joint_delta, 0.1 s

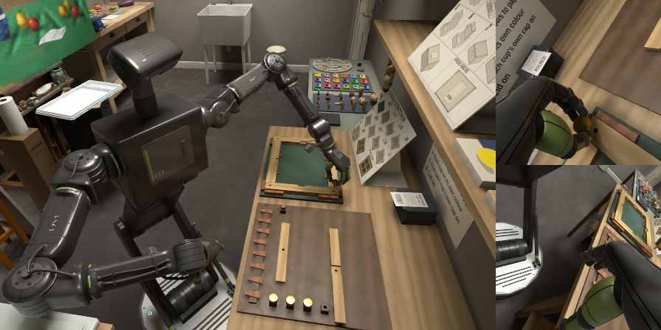R joints 82 45 -90 109 118 -72 -71, 346 -98 155, 0 1 -100, -62 78 0, 96, tips 15 -12 123, 21 106 124, 4 106 125, -13 107 122, -28 104 102. L joints 15 105 -54 104 77 -15 27, 369 537 90, 0 0 -100, -99 -10 0, 18, tips 15 -30 124, 23 -62 125, 6 -64 125, -10 -43 56, -22 -41 51. Torso joints 443. Base. Camera 825 -368 926, -57 54 -61, 70 71 -3

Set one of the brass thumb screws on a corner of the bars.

Rt500500500r500500500 L498484487488472508515485t502482494i499509497m500509496r500500500l500500500 B500500500
